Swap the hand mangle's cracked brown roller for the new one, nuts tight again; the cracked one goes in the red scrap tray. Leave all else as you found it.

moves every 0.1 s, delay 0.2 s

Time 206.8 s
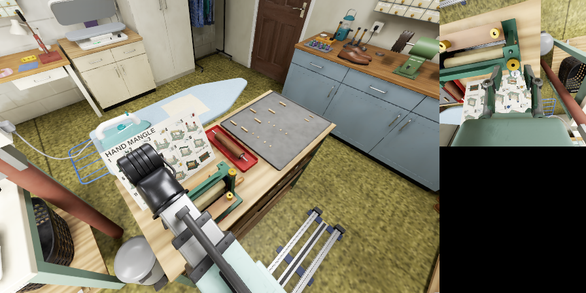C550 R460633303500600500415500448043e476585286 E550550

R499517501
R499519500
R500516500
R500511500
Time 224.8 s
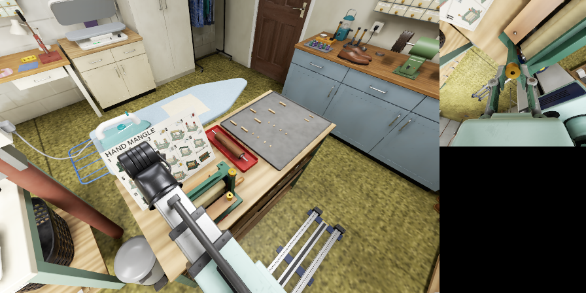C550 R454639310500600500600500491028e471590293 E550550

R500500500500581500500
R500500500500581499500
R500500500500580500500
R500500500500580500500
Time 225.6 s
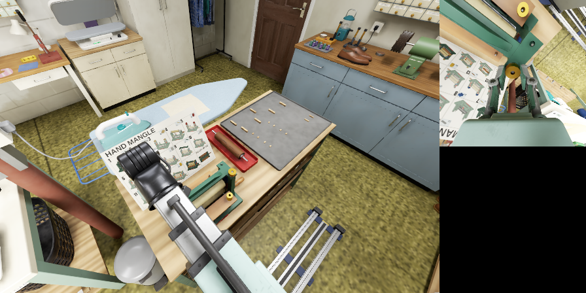C550 R454639310500600500480500402028e471590292 E550550

R500500500500427500500
R500500500500421500500
R500500500500420500500
R500500500500419500500
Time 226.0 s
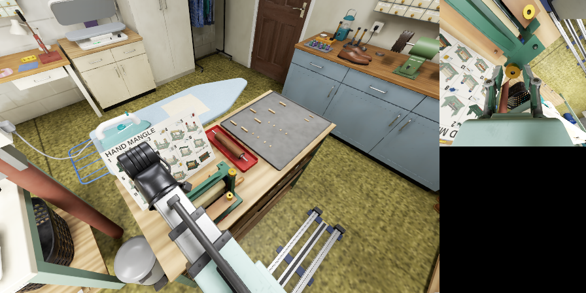C550 R454639310500600500504500400039e471590292 E550550

R500500500500419500500
R500500500500419500500
R500500500500419500500
R500500500500419500500
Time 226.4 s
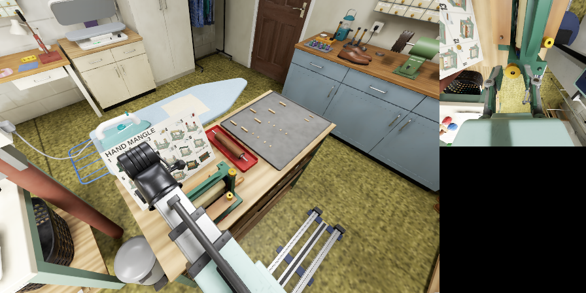C550 R454639310500600500581500441039e471590292 E550550

R500500500500419500500
R500500500500419500500
R500500500500419499500
R500500500500420499500
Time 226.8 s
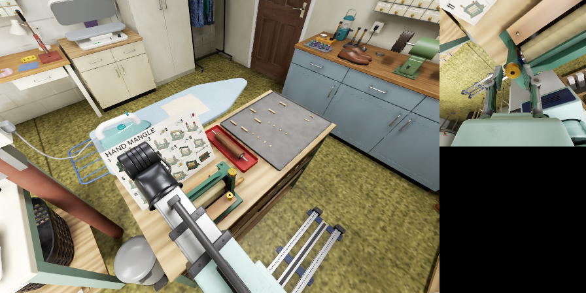C550 R454639310499600500596500527039e471590292 E550550

R500500500500420500500
R500500500500420500500
R500500500500419500500
R500500500500419500500
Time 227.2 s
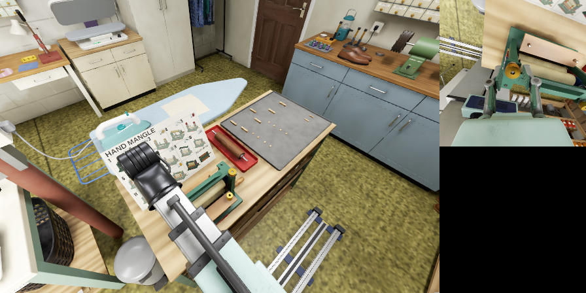C550 R454639310500600500540500592039e471590292 E550550

R500500500500419500500
R500500500500419500500
R500500500500419500500
R500500500500419500500
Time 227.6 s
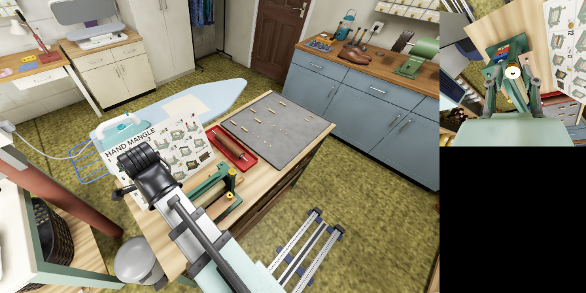C550 R454639310500600500463500593039e471590292 E550550

R500500500500419500500
R500500500500419500500
R500500500500424500500
R500500500500444500500
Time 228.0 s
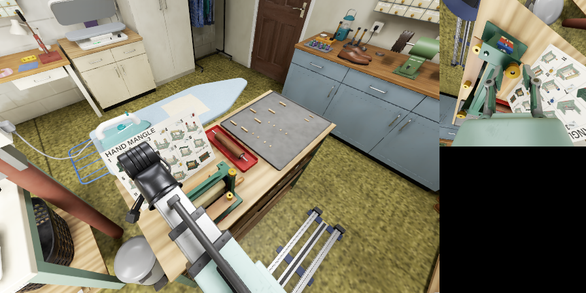C550 R454639310500600500404500528039e471590293 E550550

hold
hold
hold
hold
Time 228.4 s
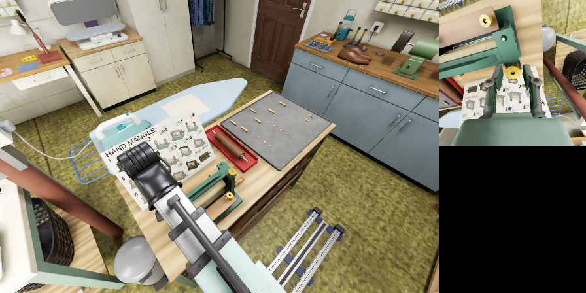C550 R454639310500600500413500451039e471590292 E550550

R500500500500500500500
hold
R500500500500513500482
R500500500500537500500
R500500500500560500500
R500500500500574500500
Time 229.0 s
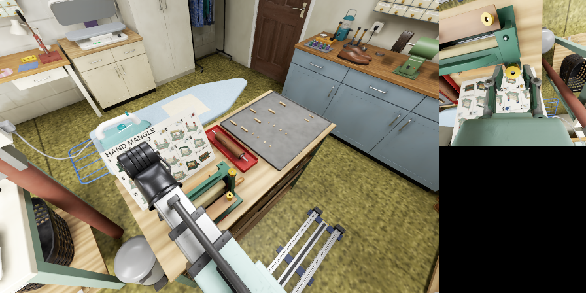C550 R454639310500600500413500450039e471590292 E550550

R500500500500579500500
R500500500500580500500
R500500500500581500500
R500500500500581500490
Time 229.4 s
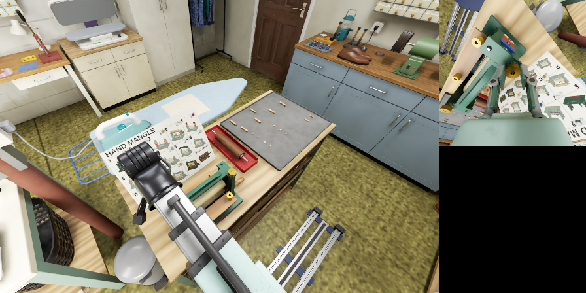C550 R454639310500600500402500520028e471590293 E550550

R500500500500581500500
R500500500500581500500
R500500500500581500500
R500500500500581500500
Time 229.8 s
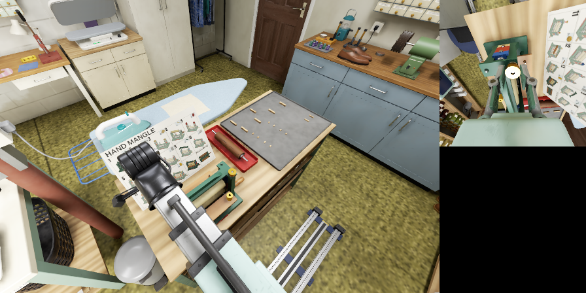C550 R454639310500600500454500589028e471590293 E550550

R500500500500581500500
R500500500500581500500
R500500500500581500500
R500500500500581500500
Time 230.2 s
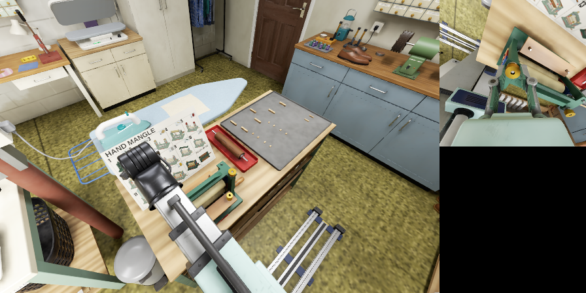C550 R454639310500600500541500591028e471590292 E550550

R500500500500581500500
R500500500500581500500
R500500500500581500500
R500500500500581500500
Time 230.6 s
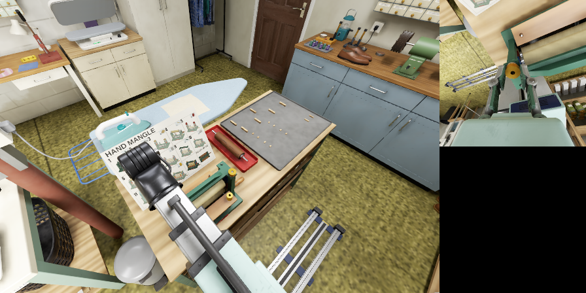C550 R454639310500600500597500524028e471590292 E550550

R500500500500580500500
R500500500500580500500
R500500500500581500500
R500500500500581500500
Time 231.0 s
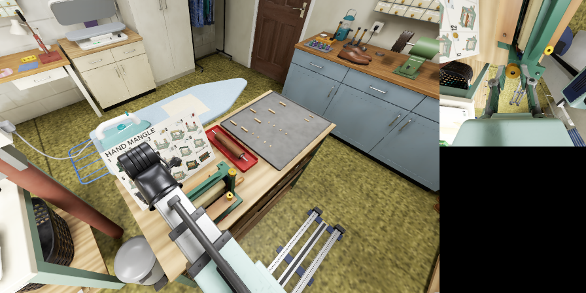C550 R454640310500600500579500439028e471590292 E550550

R500500500500581500500
R500500500500581500500
R500500500500554500511
R500500500500506500500
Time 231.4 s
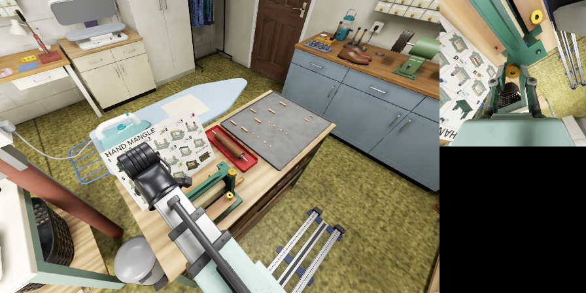C550 R454640310500600500513500401028e471590292 E550550

R500500500500460500500
R500500500500433500500
R500500500499423500500
R500500500499420500500
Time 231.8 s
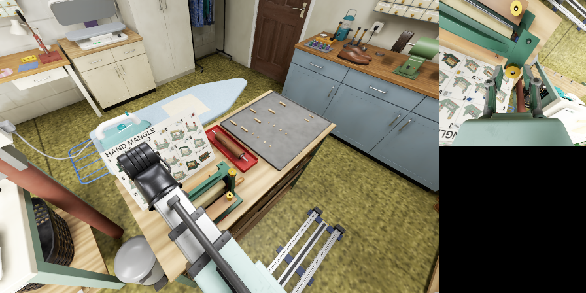C550 R454640310500600500474500404039e471590292 E550550

R500500500500419500500
R500500500500419500500
R500500500500420500500
R500500500500420500500
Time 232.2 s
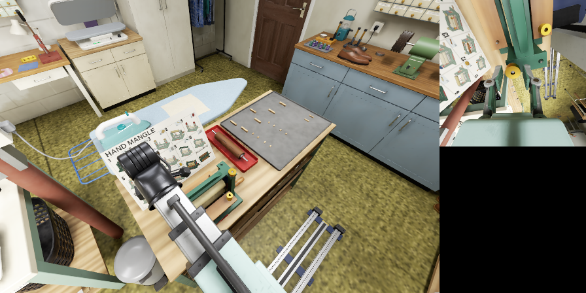C550 R454640310500600500557500418039e471590293 E550550

R500500500500419500500
R500500500500419500500
R500500500500419500500
R500500500500419500500
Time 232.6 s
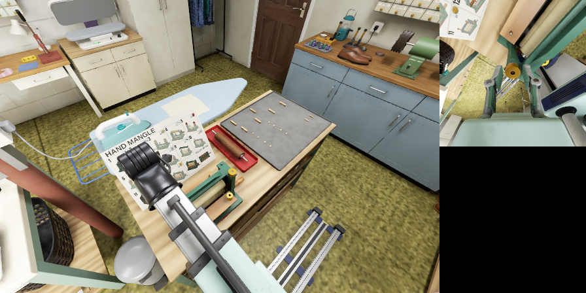C550 R454640310500600500598500482039e471590292 E550550

R500500500500419500500
R500500500500419500500
R500500500500420500500
R500500500500420500500
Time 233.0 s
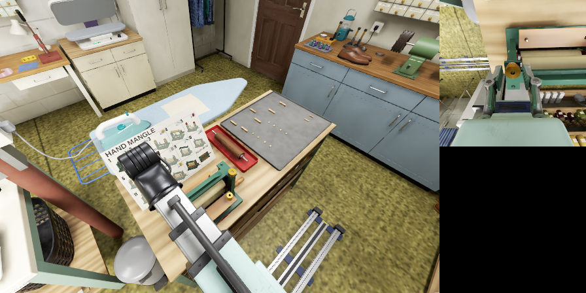C550 R454640310500600500567500574039e471590292 E550550

R500500500500419500500
R500500500500419500500
R500500500500419500500
R500500500500419500500
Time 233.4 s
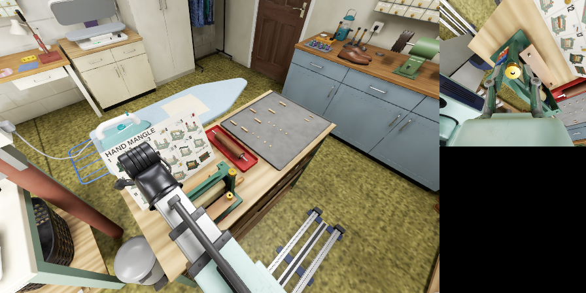C550 R454640310500600500496500600039e471590292 E550550

R500500500500419500500
R500500500500419500500
R500500500500420500500
R500500500500420500500
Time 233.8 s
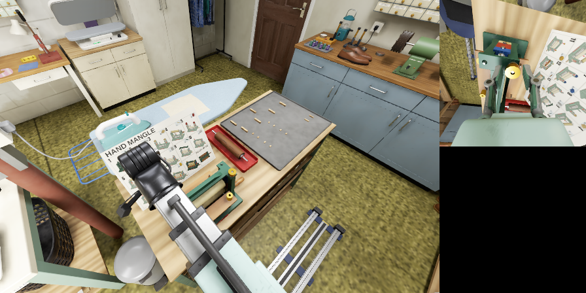C550 R454640310500600500419500558039e471590293 E550550

R500500500500433500500
R500500500500456500500
hold
hold
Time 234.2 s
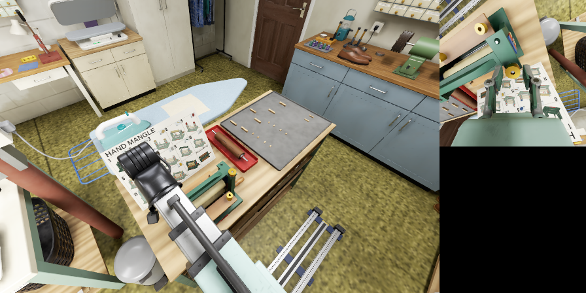C550 R454640310500600500406500465039e471590293 E550550

hold
hold
R500500500500510500470
R500500500500522500500
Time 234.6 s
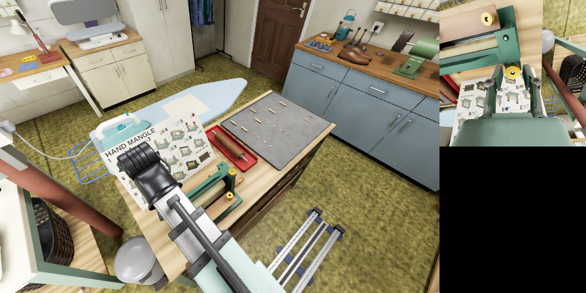C550 R454640310500600500415500448039e471590293 E550550

R500500500500542500500
R500500500500559500500
R500500500500571500500
R500500500500576500500
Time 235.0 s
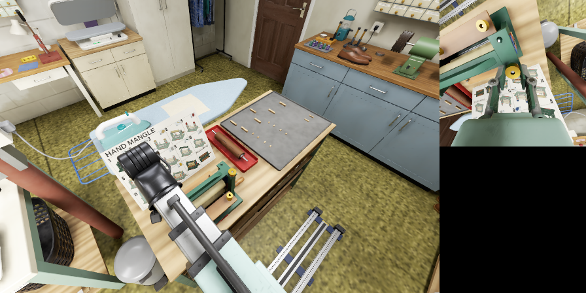C550 R454640310500600500406500466028e471590293 E550550

R500500500500578500500
R500499500500578500500
R500499500500578500500
R500499500500578500500
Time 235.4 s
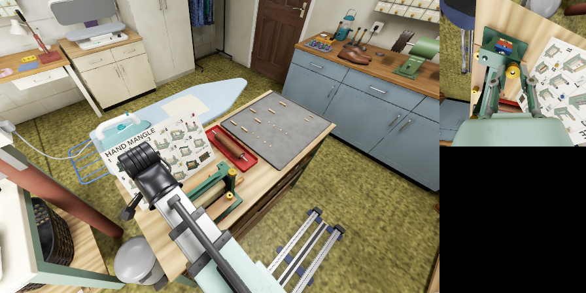C550 R454640310500600500416500554027e471590293 E550550

R500499500500579499500
R500499500500577499500
R500499500500566499500
R500499500500553499500
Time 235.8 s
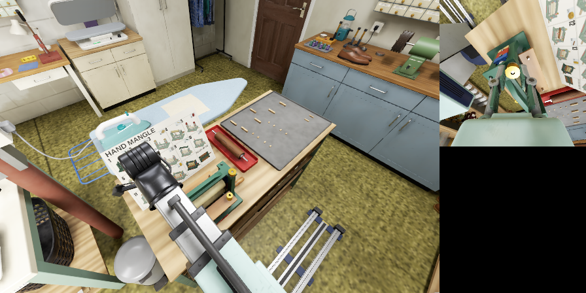C550 R454640310499600500476500597027e471590292 E550550

R500499500500544500500
R500499500500539500500
R500499500500538500500
R500499500500538500500
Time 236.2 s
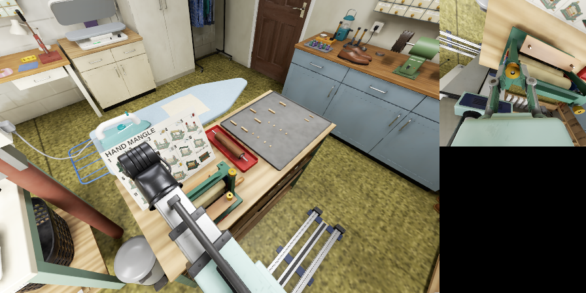C550 R454640310500600500541500591027e471590292 E550550

R500499500500538500500
R500499500500537500500
R500499500500537500500
R500499500500537500500
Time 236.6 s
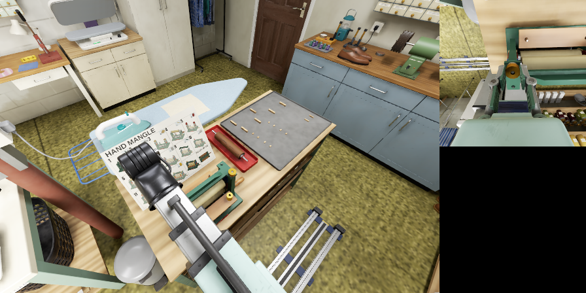C550 R454640310500600500579500562027e471590292 E550550

R500499500500538500500
R500499500500538500500
R500499500500537500500
R500499500500537500500
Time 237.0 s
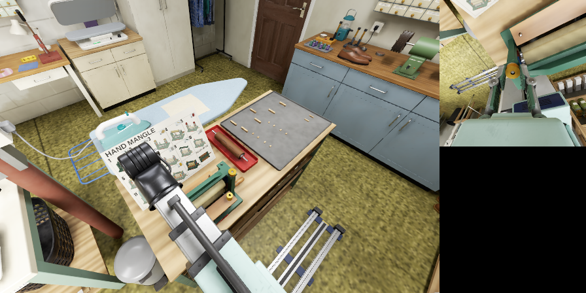C550 R454640310500600500597500524027e471590292 E550550

R500499500500537500500
R500499500500538500500
R500499500500538500500
R500499500500538500500
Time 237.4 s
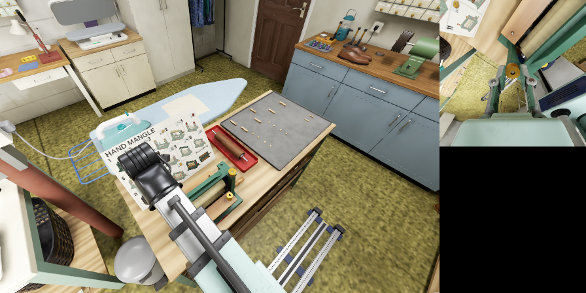C550 R454640310500600500599500488027e471590292 E550550

R500499500500538500500
R500499500500537500500
R500499500500530500500
R500500500500492500500
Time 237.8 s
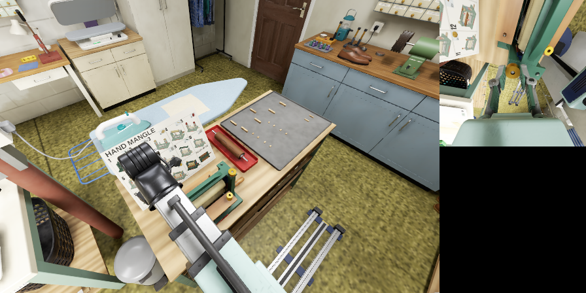C550 R454640310500600500584500445027e471590292 E550550

hold
hold
hold
hold
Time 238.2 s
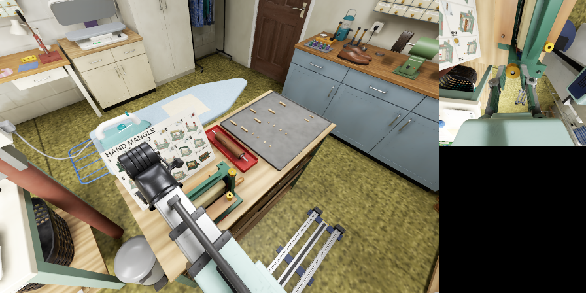C550 R454640310500600500581500441027e471590293 E550550

R500500500500504500500
R500500500500510500500
R500500500500516500500
R500500500500519500500
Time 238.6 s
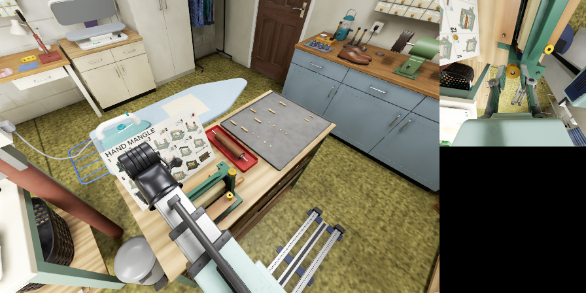C550 R454640310500600500584500445027e471590292 E550550

R500500500500515500500
hold
hold
hold
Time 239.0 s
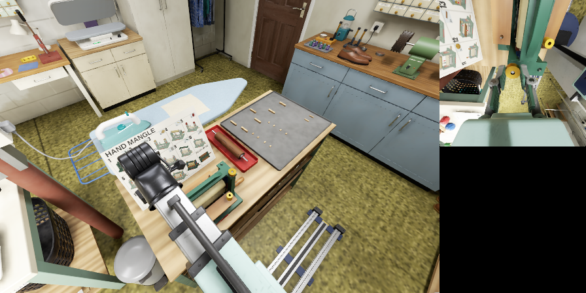C550 R454640310500600500574500433027e471590292 E550550

hold
R500500500500502500516
hold
R500500500500502500500
hold
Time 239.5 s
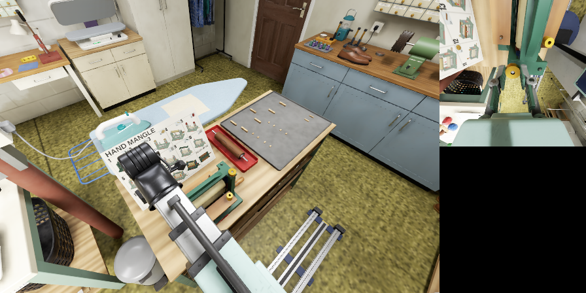C550 R454640310500600500573500432028e471590292 E550550

hold
hold
R500495500
R500488500500500500540
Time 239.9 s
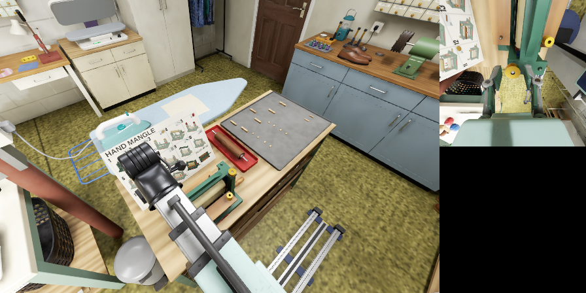C550 R454640310500600500572500431043e471590292 E550550

R501477499500500500540
R502469498500500499540
R504466496500500499540
R506468493
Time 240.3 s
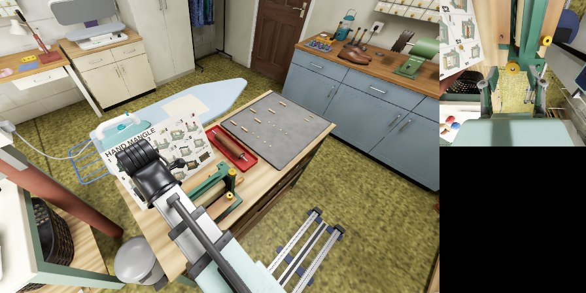C550 R454635310500600500572500430068e471587292 E550550

R508474492500500500500
R508480492
R506486494
R504491495
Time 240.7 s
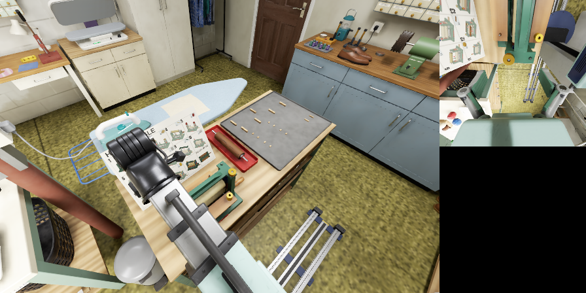C550 R456625308500600500572500430096e472579291 E550550

hold
hold
hold
hold
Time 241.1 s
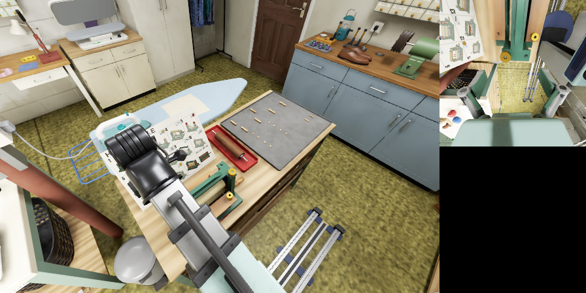C550 R458622306500600500572500430096e473576290 E550550

hold
hold
hold
hold
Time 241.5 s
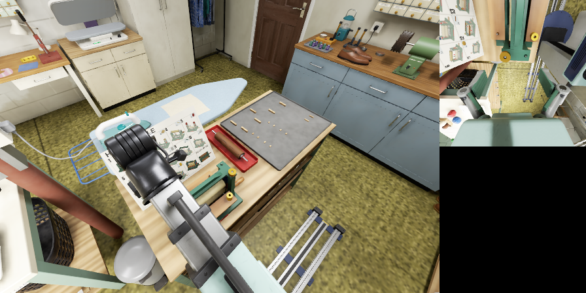C550 R458622306500600500572500430096e473576290 E550550

hold
hold
hold
hold
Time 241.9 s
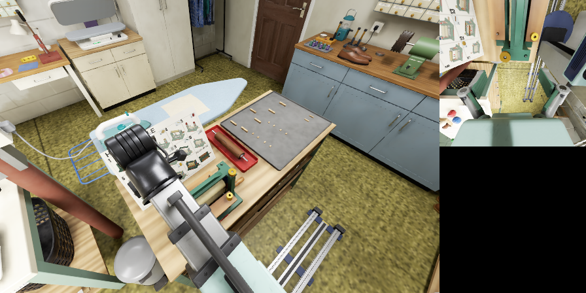C550 R458622306500600500572500430096e473576290 E550550

done
